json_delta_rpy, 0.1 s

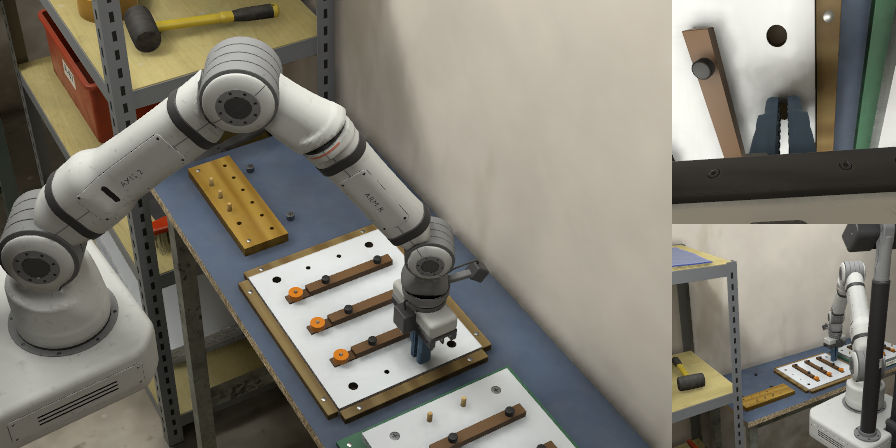R 508 -314 29, 0 0 -100, -8 -100 0, 6. Base. Camera -238 -1203 1344, 41 62 -67, 84 -55 0

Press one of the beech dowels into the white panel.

{"arm": {"grip": 0.24}}
